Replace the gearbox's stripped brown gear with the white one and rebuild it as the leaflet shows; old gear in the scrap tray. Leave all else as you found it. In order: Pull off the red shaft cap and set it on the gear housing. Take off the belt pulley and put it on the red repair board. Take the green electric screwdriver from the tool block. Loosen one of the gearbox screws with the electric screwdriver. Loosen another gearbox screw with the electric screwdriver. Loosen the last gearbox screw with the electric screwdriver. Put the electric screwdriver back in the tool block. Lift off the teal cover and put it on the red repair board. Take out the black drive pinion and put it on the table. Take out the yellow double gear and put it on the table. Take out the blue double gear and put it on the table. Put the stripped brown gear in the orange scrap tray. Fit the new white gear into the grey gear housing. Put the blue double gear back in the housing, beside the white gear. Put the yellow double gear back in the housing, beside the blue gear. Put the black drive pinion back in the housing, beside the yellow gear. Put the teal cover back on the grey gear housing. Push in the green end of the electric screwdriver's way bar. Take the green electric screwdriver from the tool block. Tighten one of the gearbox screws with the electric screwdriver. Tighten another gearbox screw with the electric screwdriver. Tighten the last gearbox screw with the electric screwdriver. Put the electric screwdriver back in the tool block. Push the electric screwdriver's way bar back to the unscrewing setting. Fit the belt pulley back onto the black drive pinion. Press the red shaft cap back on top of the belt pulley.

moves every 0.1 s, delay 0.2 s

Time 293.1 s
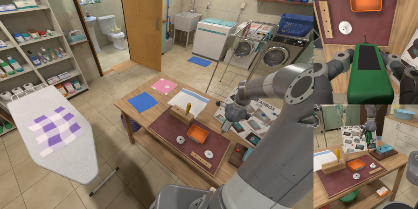C545 R599658365503600500565498576035t500471675i530594676m500529678r470594676e568532289

R461496536
R462497536
R462497536
R461497535
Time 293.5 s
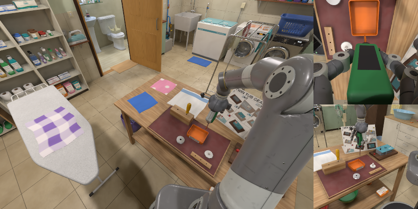C545 R582656381503600500565498576035t500471675i530594676m500529678r470594676e565535297

R461497535
R462497536
R465499539e494519529
R468502542
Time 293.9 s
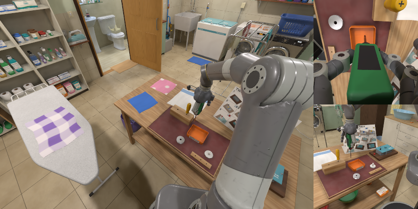C545 R565655396502600500565498576035t500471675i530594676m500529678r470594676e561541308

R473506544
R478508546
R483510545
R488511541
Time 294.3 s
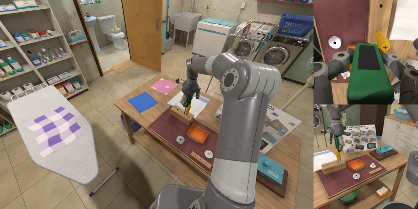C545 R552656412502600500565498576035t500471675i530594676m500529678r470594676e557551323

R493509532
R496506522
R498502511
hold
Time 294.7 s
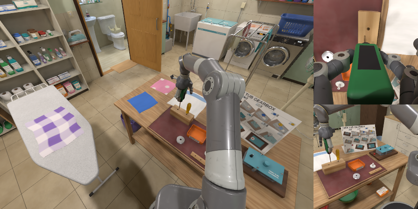C545 R544661432502600500565499576035t500471675i530594676m500529678r470594676e553567337

hold
hold
R500504499501500500500
R499510499
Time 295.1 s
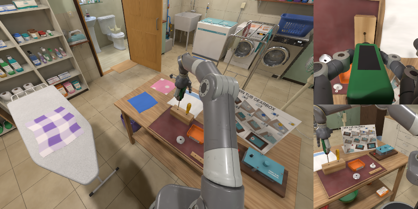C545 R544662435502600501565498576035t500471675i530594676m500529678r470594676e552570339

R499511499
R500511500
R501514499
R501517499
